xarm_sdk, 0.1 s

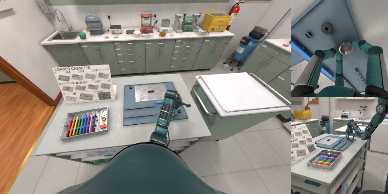R 512 -191 31, 0 0 -100, -62 78 0, 26, tips 0 -8 153, 40 23 153, -8 4 153. Base. Camera 106 2 694, 63 2 -78, 3 -100 0
arm.set_servo_cartesian([512.3, -190.9, 31.4, 179.9, -0.1, -141.4])
arm.set_gripper_position(147)
arm.move_thumb(0.0, -8.3, 152.7)
arm.move_index(39.9, 23.0, 152.8)
arm.move_middle(-7.6, 4.4, 152.8)
base.move(0.0, 0.0, 0.0)

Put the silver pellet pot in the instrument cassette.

arm.set_servo_cartesian([512.4, -191.0, 45.3, 180.0, 0.0, -141.4])
arm.set_gripper_position(64)
arm.move_thumb(0.0, -6.6, 152.1)
arm.move_index(35.6, 20.5, 152.4)
arm.move_middle(-6.5, 3.6, 152.2)
